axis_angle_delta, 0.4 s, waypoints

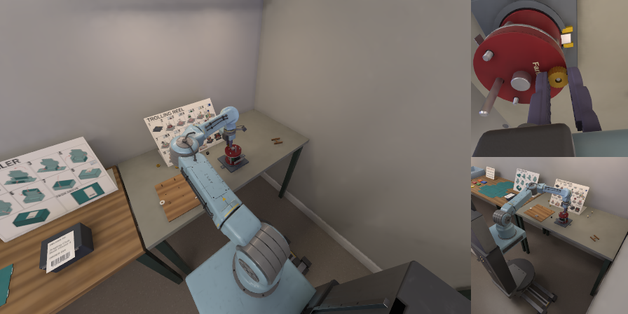R 589 -276 914, 0 0 -100, 100 6 0, 18. Base. Camera 5 134 1512, 57 -44 -70, -61 -79 0

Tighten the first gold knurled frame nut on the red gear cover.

position: -0.1 0.0 -0.1; rotation: -0.06 -0.09 -0.99 0.4; gripper: 3.3
base: 0.0 0.0 0.0
